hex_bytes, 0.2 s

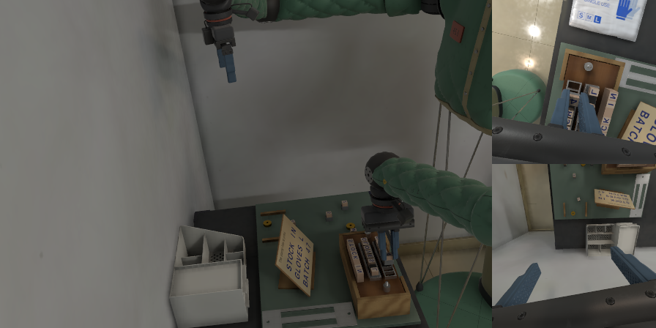R -106 433 1211, 0 100 0, 22 0 -98, 110. L 232 822 900, 0 98 -22, -100 0 -1, 15. Camera 961, -7 51 86, 99 13 0

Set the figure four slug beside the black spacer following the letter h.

8008008008008008000007DC7F78678227FD7EAE87
